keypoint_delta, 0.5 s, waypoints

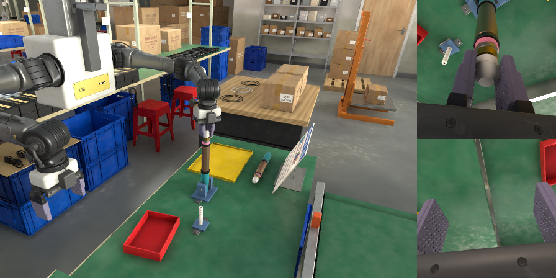R -353 462 578, 0 100 0, 40 0 92, 94. L 5 465 1021, 0 100 0, 91 0 42, 23. Base. Camera 1496, 1 44 90, 100 -3 0

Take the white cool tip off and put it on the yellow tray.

R500500500 L507457525493500492507500506 B500500500
